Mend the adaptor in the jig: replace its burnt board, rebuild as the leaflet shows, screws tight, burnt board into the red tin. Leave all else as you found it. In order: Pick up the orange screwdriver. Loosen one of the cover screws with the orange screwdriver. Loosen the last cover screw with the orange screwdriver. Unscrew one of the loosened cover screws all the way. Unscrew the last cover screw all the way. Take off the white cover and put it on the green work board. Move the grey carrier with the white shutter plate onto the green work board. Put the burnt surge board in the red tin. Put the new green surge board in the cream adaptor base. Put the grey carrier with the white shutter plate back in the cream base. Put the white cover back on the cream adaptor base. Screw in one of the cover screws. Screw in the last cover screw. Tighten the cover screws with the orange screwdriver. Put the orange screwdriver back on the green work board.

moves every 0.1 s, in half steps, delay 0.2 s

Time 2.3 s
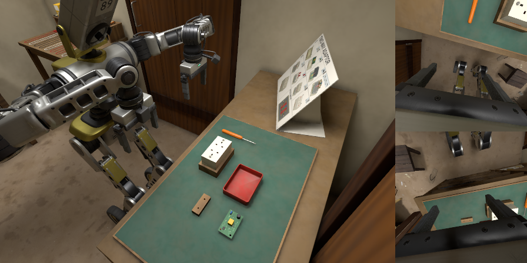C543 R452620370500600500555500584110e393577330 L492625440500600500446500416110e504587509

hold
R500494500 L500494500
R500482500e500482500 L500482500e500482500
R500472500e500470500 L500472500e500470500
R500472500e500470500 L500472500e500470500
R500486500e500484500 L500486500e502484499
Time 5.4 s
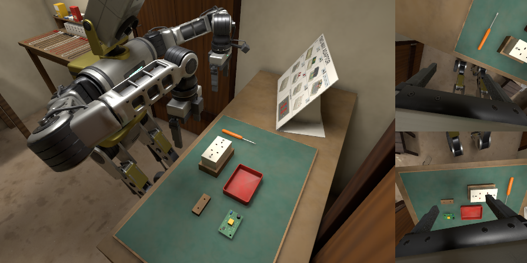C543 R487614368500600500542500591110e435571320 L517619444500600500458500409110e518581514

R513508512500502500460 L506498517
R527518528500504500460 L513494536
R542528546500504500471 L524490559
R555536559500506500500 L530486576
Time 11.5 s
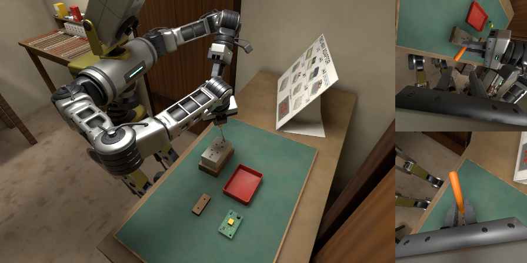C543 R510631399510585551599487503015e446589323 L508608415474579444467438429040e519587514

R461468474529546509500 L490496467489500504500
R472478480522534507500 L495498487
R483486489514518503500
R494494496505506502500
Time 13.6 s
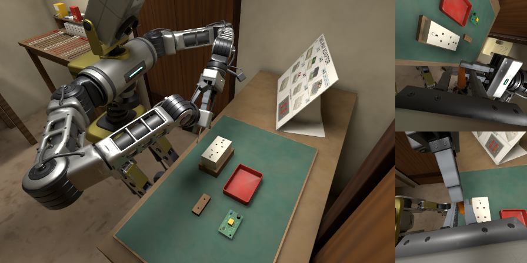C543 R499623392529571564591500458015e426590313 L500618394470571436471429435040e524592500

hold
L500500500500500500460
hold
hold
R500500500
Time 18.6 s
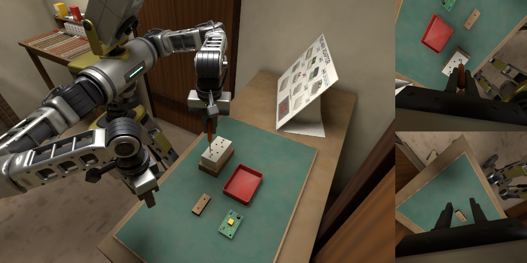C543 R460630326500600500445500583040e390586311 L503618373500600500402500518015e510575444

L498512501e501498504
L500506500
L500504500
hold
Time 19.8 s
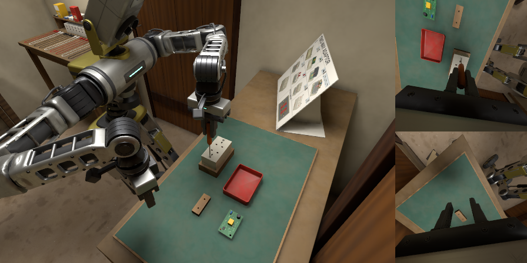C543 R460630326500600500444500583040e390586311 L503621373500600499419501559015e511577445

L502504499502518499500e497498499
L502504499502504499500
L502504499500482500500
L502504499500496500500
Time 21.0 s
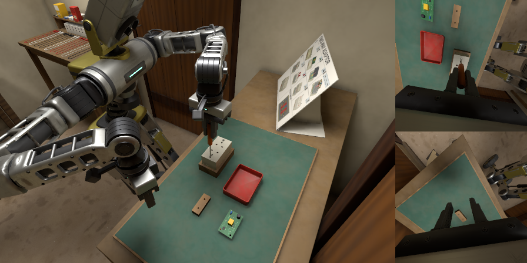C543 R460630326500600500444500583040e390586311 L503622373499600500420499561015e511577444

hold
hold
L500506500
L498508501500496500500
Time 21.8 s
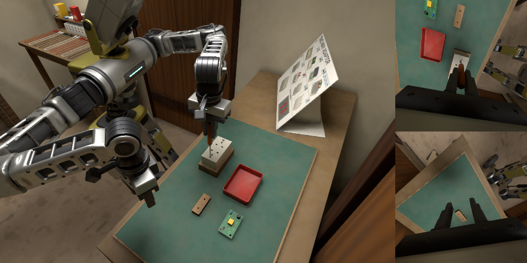C543 R460630326500600500444500583040e390586311 L503622373500600500410500544015e511576444

L500508500500418500500e499492504
L500508500500400500500
L500508500500392500500
L500506500500390500500
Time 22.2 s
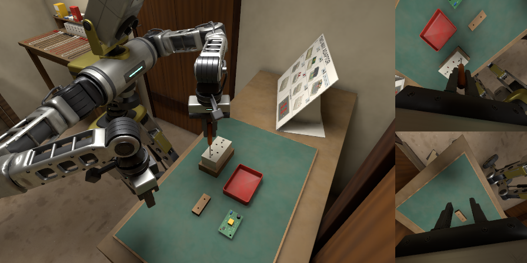C543 R460630326500600500444500583040e390586311 L503622373500600500401500484015e511575445

L500506500500388500500e497490499
L500506500500388500500
L500506500502390499500e493486498
L502506499502390499500
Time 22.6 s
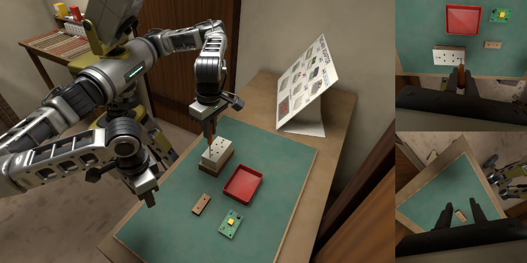C543 R460630326500600500444500583040e390586311 L503622373500600499446500416015e510573445

L502506499502388499500
L500506500500388500500e496486499
L500506500499390498500
L500506500502390499500
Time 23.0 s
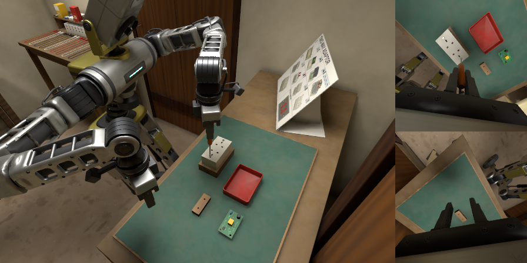C543 R460630326500600500444500583040e390586311 L503622373500600500527500404015e509570445

L502506499502388499500e491482499
L500506500502396499500
L501506502500436500500
L501506502500478500500
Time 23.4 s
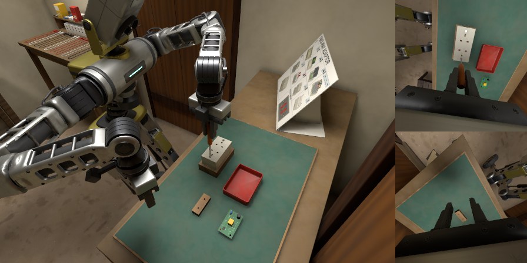C543 R460630326500600500444500583040e390586311 L503622373500600500589500454015e507566445

hold
hold
L500506500502512499500
L500506500502522499500
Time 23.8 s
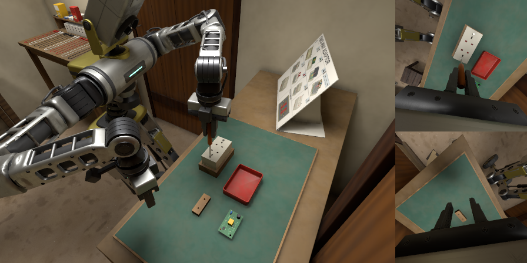C543 R460630326500600500444500583040e390586311 L503622373500600499593500463015e507566445

L500504500502516499500
L501502502
L501492502
L501484502500506500500
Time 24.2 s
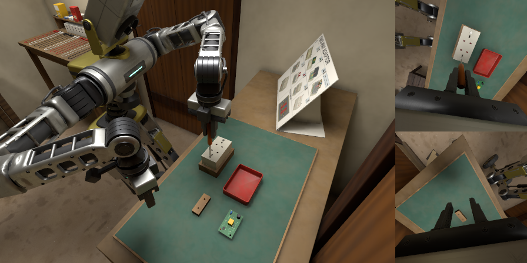C543 R460630326500600500444500583040e390586311 L503622373500600500588500453015e507566445

L505482507500532500500
L510486516500562500500e507496514
L514494521500586500500
L516498522500598500500
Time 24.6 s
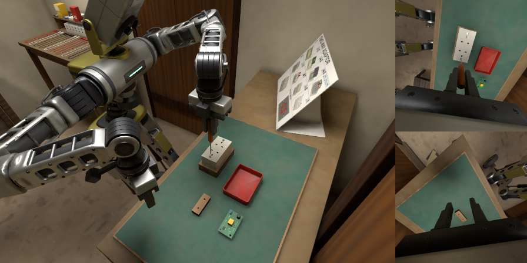C543 R460630326500600500444500583040e390586311 L504619375500600500574500433015e508565447

L517500524500604500500
L516500526500606500500e519512523
L517500524500604500500e516508522
L517500524502604499500e516514522
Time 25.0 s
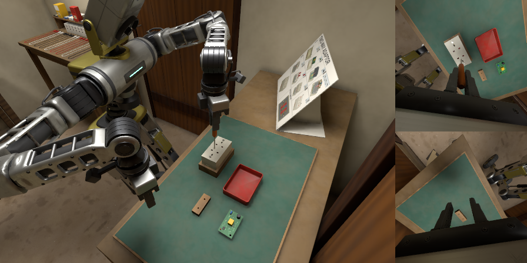C543 R460630326500600500444500583040e390586311 L508618380500600500505500400015e513568452

L515502524502606499500e516516520
L517500524501606502500e515514522
L517500524501606502500e514514521
L517500524500604500500e513512523
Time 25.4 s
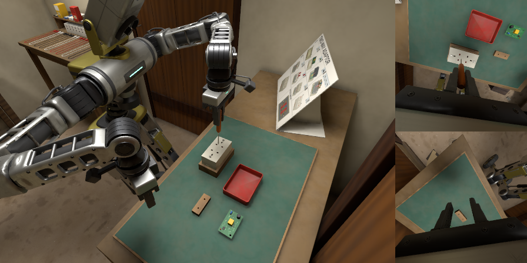C543 R460630326500600500444500583040e390586311 L511618385500600500431500427015e516571457

L515500524500602500500e513512523
L515500522500594500500e511512519
L510500516500572500500e507508514
L506500511500548500500
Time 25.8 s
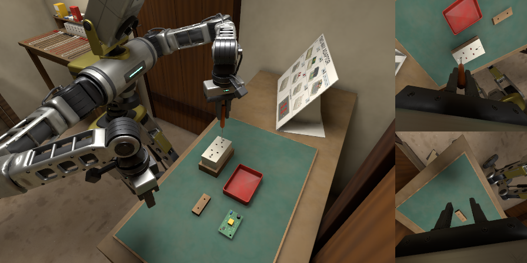C543 R460630326500600500444500583040e390586311 L515618390500600500400500495015e519574462

L504500505502524499500
L503500501500508500500
L500500500
hold
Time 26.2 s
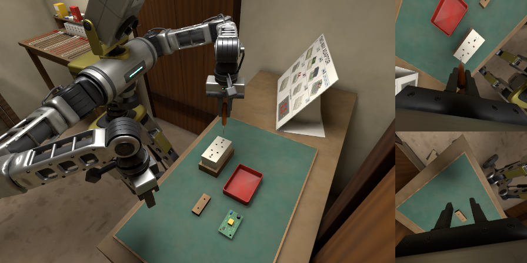C543 R460630326500600500444500583040e390586311 L516618392500600500402500518015e520575463

hold
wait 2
L498510501
L496520501
L498518501
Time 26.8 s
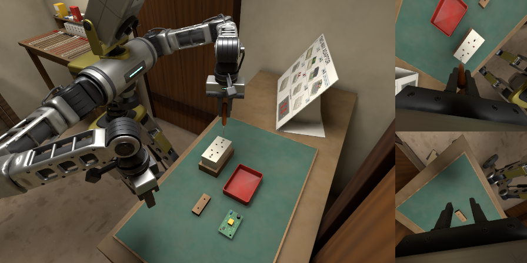C543 R460630326500600500444500583040e390586311 L516618392500600500402500518015e520576463

L500512500
hold
L500506500
L500506500502500499500
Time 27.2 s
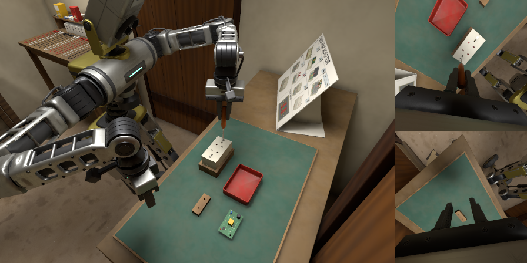C543 R460630326500600500444500583040e390586311 L515621392500600500402500518015e520577464

hold
L502506499500504500500
L502506499500528500500
L500506500500552500500
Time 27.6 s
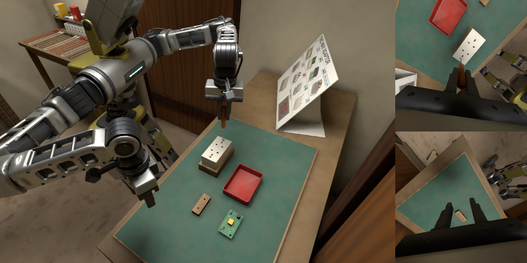C543 R460630326500600500444500583040e390586311 L515621392500600500402500519015e520577463

L500504500500562500500
L500504500500556500500e501502502
L500504500500522500500
L500504500500490500500
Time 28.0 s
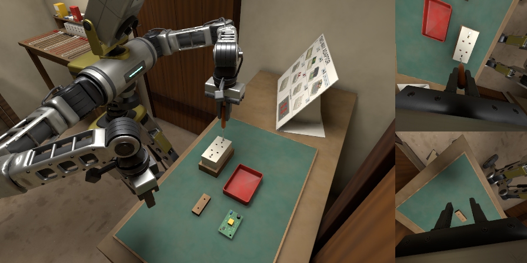C543 R460630326500600500444500583040e390586311 L516621392500600499418501557015e520578463

L502504499500498500500
L502504499500516500500
L502504499502502499500
L502504499502484499500
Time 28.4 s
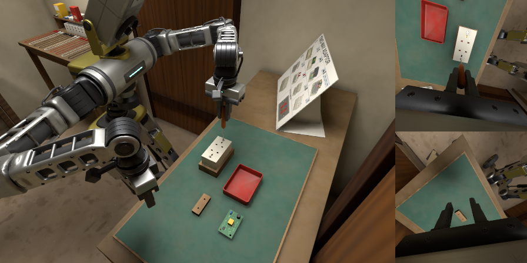C543 R460630326500600500444500583040e390586311 L516621392500600499419500559015e520578463

L504504499500498500500
L504504499500516500500
L504504499499502498500
L501502497499482498500
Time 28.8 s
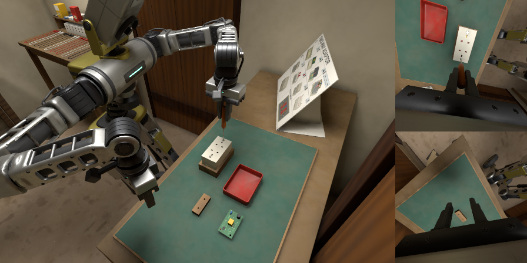C543 R460630326500600500444500583040e390586311 L516622392500600500419500559015e520578463

L501500497500496500500
L502500499500518500500
L500502500497512499500
L500502500497494499500
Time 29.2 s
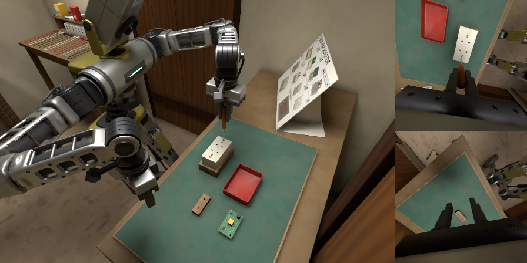C543 R460630326500600500444500583040e390586311 L516622392500600501420499559015e520579462

L500502500
L500502500500496500500
hold
hold
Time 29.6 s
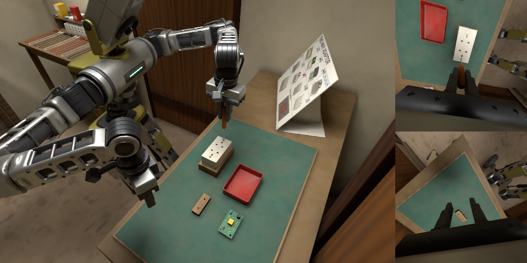C543 R460630326500600500444500583040e390586311 L516622392500600500418500557015e520579463

L500506500
L500508500500498500500e500496500
L500508500500482500500
L500508500500462500500
L500508500500448500500
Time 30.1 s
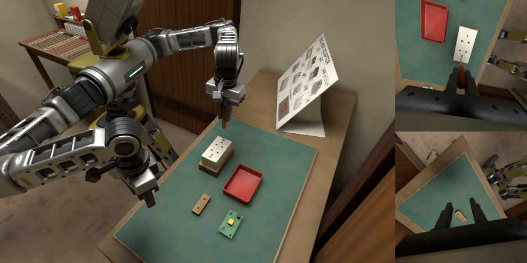C543 R460630326500600500444500583040e390586311 L516622392500600500416501554015e520578463

L500508500500436500500
L502508499500416500500e498492501
L502508499501398502500e497488503
L502506499500390500500e497490499
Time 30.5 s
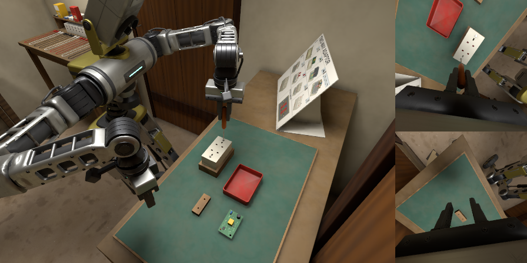C543 R460630326500600500444500583040e390586311 L516622392501600500401501514015e520577463

L500506500502388499500
L500506500500388500500
L501506502500388500500e497486503
L501506502500388500500
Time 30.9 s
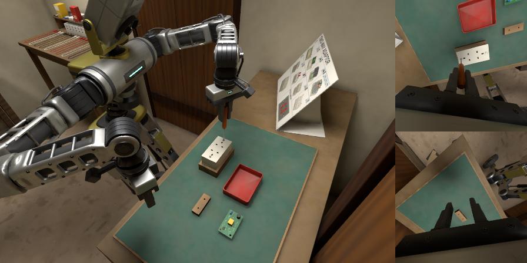C543 R460630326500600500444500583040e390586311 L516622392500600500423500436015e520575463

L500506500501388502500
L500506500501388502500e496486499
L500506500500388500500
L498506501500388500500
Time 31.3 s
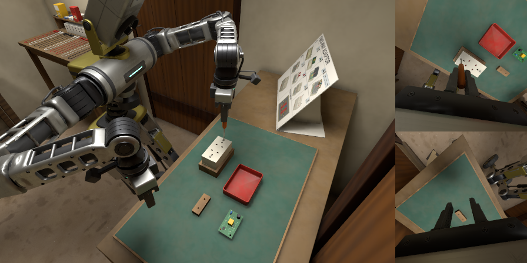C543 R460630326500600500444500583040e390586311 L516622392500600500498500400015e519571464

L498506501500388500500e494484502
L498506501501388502500
L498506501501394502500
L498506501500434500500
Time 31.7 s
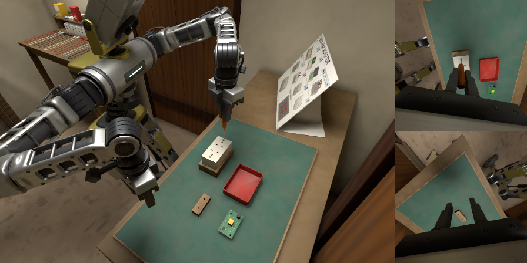C543 R460630326500600500444500583040e390586311 L516622392500600500574500432015e517567464

L498506501500478500500
L500506500
hold
R500500500500500500490 L500506500501502502500
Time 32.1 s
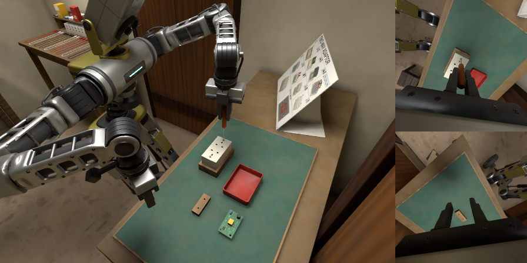C543 R460630326500600500444500583040e390586311 L516622392500600500594500466015e517566464

L500506500501512502500
L500506500500520500500
L498504501500514500500
L500500500
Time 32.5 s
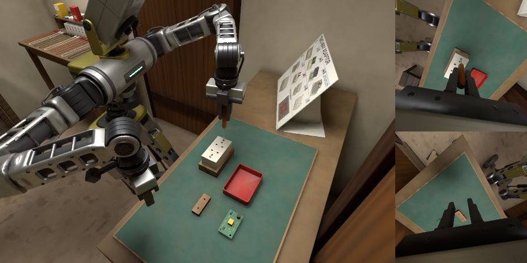C543 R460630326500600500444500583030e390586311 L516622392500600500592500461015e517567464

L500486500e495488498
R503500501 L499472504501506502500
R511502513500496500500 L505470526500532500500
R525504527500494500500 L514478550500558500500
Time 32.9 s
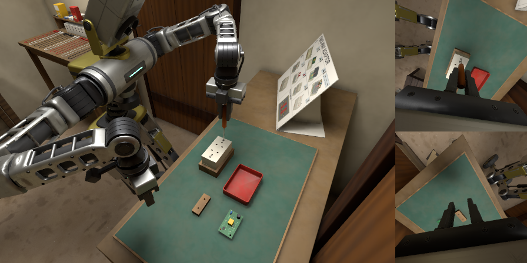C543 R460630326500600500444500583030e390586311 L516620392500600500590500457015e517565465

R542504544500490500500e548472497 L520486567500576500500
R553506557500486500500 L520494573500586500500
R560508566500482500500 L519496576502590499500e513514570
R561510569500482500500 L521496575503590501500e507512572
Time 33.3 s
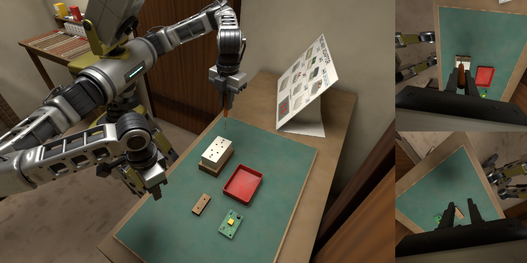C543 R467631333500600500439500579030e401581311 L519615404500600500560500420015e520567478

R563508569500482500500 L521496575501590502500e504516571
R564508570500482500500 L519496576500590500500
R564508570500482500500 L520494578502590499500
R563508569502484499500 L521494575502590499500
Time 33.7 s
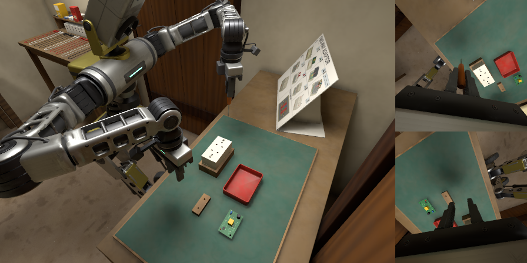C543 R481633349499600499429500570030e421576314 L524614421500600500495500400015e521571494

R563508569501484497500 L521496575501590502500
R561510569499482498500 L521496575501590502500e485518565
R557516562500484500500 L520496573502586499500e482514562
R546524549502488499500 L516496567502580499500e482516556
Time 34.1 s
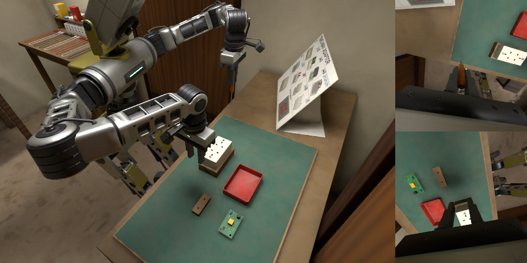C543 R495635364500600499420500560030e440574322 L528613438500600500433500426015e519576509

R525530527501492497500 L514498550500564500500
R507532508 L510498533500542500500
R502520499 L504498518502522499500
hold
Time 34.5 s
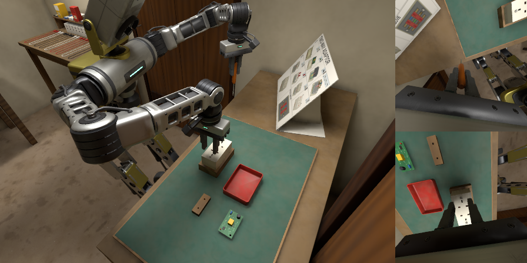C543 R503640373500600500416500553030e449577327 L532613451500600500404500471015e516579519

R499500498
hold
hold
hold
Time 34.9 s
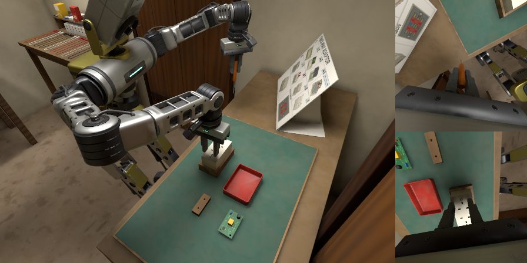C543 R503642373500600500416500554030e449577327 L532613452500600500403501477015e516579519

hold
R498512501500502500486
R497524499
R497526499
R498520501
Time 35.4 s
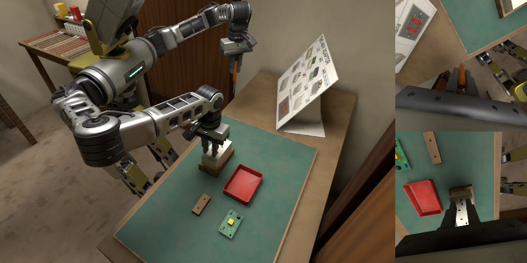C543 R503645373500600500416500554016e449578326 L532613452500600500403501477015e516579519

R500510500
hold
hold
R500500500
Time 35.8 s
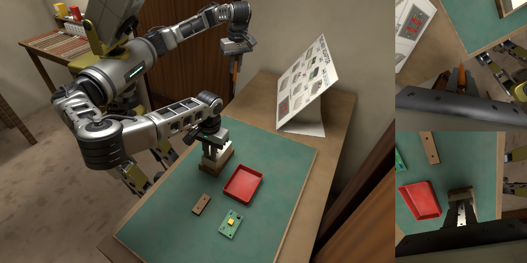C543 R503647373500600500416500554016e449579326 L532613452500600500403501477015e516579519

R500500500501500502484
hold
hold
hold
R500500500500492500500
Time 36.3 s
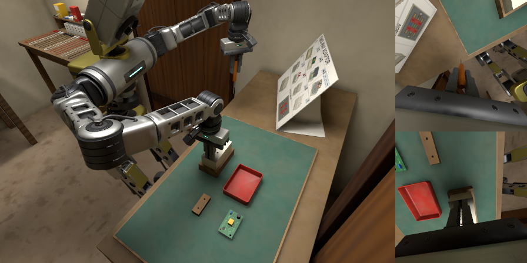C543 R503647373499600500416500554006e449580326 L532613452500600500403501477015e516579519

R500500500500452500500
R500500500500406500500
R500500500500386500500e500500500
R500500500500384500500
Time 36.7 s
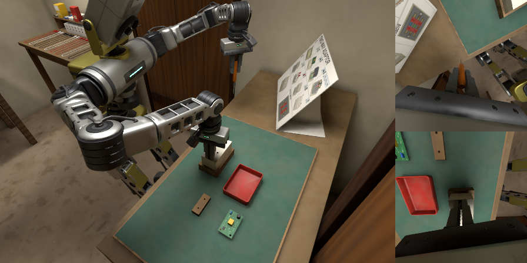C543 R503647373500600500402500520006e449581326 L532613452500600500403501477015e516579519

R500500500500384500500
R500500500500384500500
R500500500500382500500
R500500500500382500500
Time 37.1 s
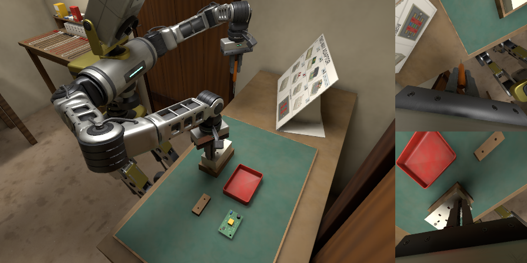C543 R503647373500600500423500436006e449582326 L532613452500600500403501477015e516579519

R500500500500384500500
R497500499500384500500e497502497
R497500499500382500500
R499500498500382500500
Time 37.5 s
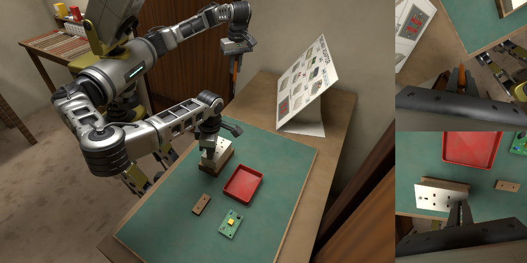C543 R503647373500600500502500400006e449584326 L532613452500600500403501477015e516579519

R499500498500384500500
R499500498500384500500
R499500498500382500500
R499500498498382501500e500500500
